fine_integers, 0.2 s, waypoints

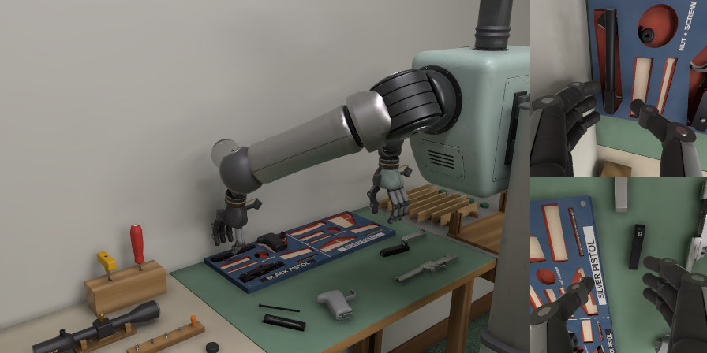R 428 -172 123, 0 -1 -100, -100 0 0, 61, tips 0 -40 145, 23 38 146, 0 38 146, -23 39 146. L 636 258 64, 23 -1 -97, -97 4 -23, 42, tips 0 24 145, 23 -30 147, 0 -36 147, -23 -31 147. Base. Camera -533 1021 739, 75 -58 -32, -61 -79 0
42821,-17209,12342,22153,-22230,87,6070,0,-4015,14492,2303,3848,14628,0,3825,14620,-2303,3914,14616,63590,25782,6421,-20564,21405,-2451,4220,0,2428,14481,2303,-3039,14671,0,-3563,14691,-2303,-3078,14679,0,0,0

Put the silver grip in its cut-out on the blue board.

42805,-17174,12361,22032,-22293,69,6124,0,-4034,14493,2303,3880,14631,0,3858,14623,-2303,3949,14619,62656,25839,7727,-20636,21412,-2451,4376,0,2727,14492,2303,-2707,14658,0,-3244,14692,-2303,-2657,14683,-33,6,-1
